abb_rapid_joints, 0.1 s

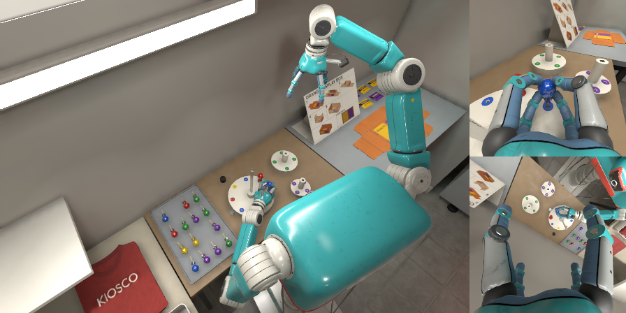R joints 138 42 -88 60 135 -115 -36, 402 -116 618, 0 0 -100, 0 100 0, 126, tips 0 -73 123, 72 0 123, 0 72 123, -72 0 123. L joints 2 16 -40 109 38 -23 111, 395 -8 96, 59 -78 -20, -48 -53 70, 24, tips 0 18 123, 19 0 123, 0 -19 123, -18 0 123. Torso joints 504. Base. Camera -134 410 1163, 56 -26 -79, -45 -89 -3
T_ROB_R: MoveAbsJ [137.6,42.3,-88.1,60.5,134.5,-114.8,-35.8], vmax, fine, tool0;
T_ROB_R: g_MoveTo 126.1;
T_ROB_R: Set_thumb [0.0,-72.6,123.2];
T_ROB_R: Set_index [72.4,0.0,123.3];
T_ROB_R: Set_middle [0.0,72.4,123.3];
T_ROB_R: Set_ring [-72.4,0.0,123.3];
T_ROB_L: MoveAbsJ [2.1,16.5,-39.6,109.5,38.2,-22.9,110.7], vmax, fine, tool0;
T_ROB_L: g_MoveTo 23.8;
T_ROB_L: Set_thumb [0.0,17.9,122.7];
T_ROB_L: Set_index [19.2,0.0,122.8];
T_ROB_L: Set_middle [0.0,-19.3,123.1];
T_ROB_L: Set_ring [-18.3,0.0,123.0];
Set_torso [503.6];
Set_base [0.0,0.0,0.0];

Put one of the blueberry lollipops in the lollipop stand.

T_ROB_L: MoveAbsJ [2.3,16.8,-40.1,108.6,38.8,-21.8,110.2], vmax, fine, tool0;
T_ROB_L: g_MoveTo 9.1;
T_ROB_L: Set_thumb [0.0,3.6,115.4];
T_ROB_L: Set_index [-0.9,-2.0,112.8];
T_ROB_L: Set_middle [-3.0,1.7,112.1];
T_ROB_L: Set_ring [-2.3,-2.0,115.5];
Set_base [0.1,0.0,0.0];
